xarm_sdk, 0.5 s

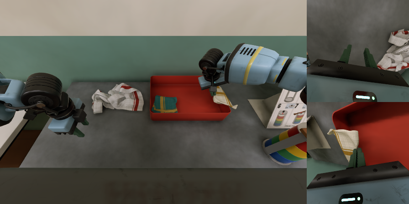R 578 -311 105, 0 -40 -91, -1 91 -40, 2. L 359 272 141, 0 1 -100, 100 0 0, 39. Base. Head 0 52. Camera 160 0 563, 62 0 -79, 0 -100 0
right.set_servo_cartesian([577.7, -311.3, 104.9, -156.1, 0.0, -179.4])
right.set_gripper_position(14)
left.set_servo_cartesian([359.3, 271.5, 141.3, 180.0, -0.5, 89.9])
left.set_gripper_position(298)
base.move(0.0, 0.0, 0.0)
head.move(0.0, 51.9)

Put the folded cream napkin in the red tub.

right.set_servo_cartesian([575.0, -285.0, 82.4, -151.5, 0.0, -179.5])
right.set_gripper_position(0)
left.set_servo_cartesian([359.5, 271.6, 140.9, 180.0, -0.5, 89.9])
base.move(-0.2, 0.2, 0.0)
